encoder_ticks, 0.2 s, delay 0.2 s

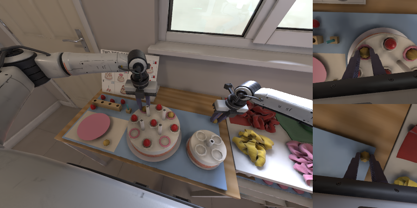R joints 81 39 -98 82 -100 69 -144, 557 -226 37, 14 2 -99, 17 -99 0, 28. L joints 89 40 -94 104 -95 85 -107, 468 171 129, 6 1 -100, 16 -99 0, 28. Torso joints 307. Base. Camera 146 20 553, 64 17 -75, 26 -97 0
2970,2492,936,2985,907,2835,414,28,3065,2506,984,3227,966,3019,831,28,307,0,0,2048

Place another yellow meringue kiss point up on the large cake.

2976,2495,938,2991,910,2843,415,24,3072,2508,989,3231,974,3027,833,43,307,0,0,2048
